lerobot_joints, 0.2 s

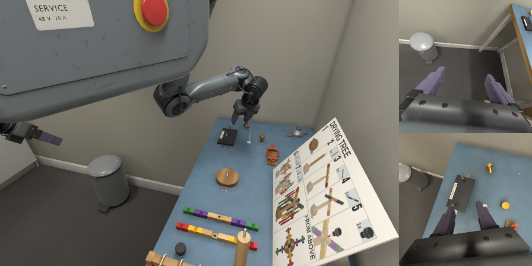R joints 25 -4 97 106 68 -93 44, 156 -592 132, 42 -18 -89, -50 -86 -6, 50. L joints 36 33 -48 84 -61 -11 -138, 508 85 180, 13 -62 -77, -94 -33 11, 94. Torso joints 681. Camera -340 95 587, 64 -56 -53, -67 -74 -3
{"right_j1.pos": 24.7, "right_j2.pos": -4.3, "right_j3.pos": 96.5, "right_j4.pos": 105.8, "right_j5.pos": 68.3, "right_j6.pos": -92.6, "right_j7.pos": 44.3, "right_grip.pos": 53, "left_j1.pos": 35.9, "left_j2.pos": 33.5, "left_j3.pos": -48.4, "left_j4.pos": 84.2, "left_j5.pos": -61.4, "left_j6.pos": -11.2, "left_j7.pos": -138.1, "left_grip.pos": 100, "t1.pos": 681.1}

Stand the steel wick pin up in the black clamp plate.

{"right_j1.pos": 31.0, "right_j2.pos": 1.7, "right_j3.pos": 106.1, "right_j4.pos": 103.2, "right_j5.pos": 65.7, "right_j6.pos": -86.1, "right_j7.pos": 39.7, "right_grip.pos": 53, "left_j1.pos": 36.0, "left_j2.pos": 33.5, "left_j3.pos": -48.3, "left_j4.pos": 84.3, "left_j5.pos": -61.6, "left_j6.pos": -11.2, "left_j7.pos": -138.0, "left_grip.pos": 100, "t1.pos": 680.2}
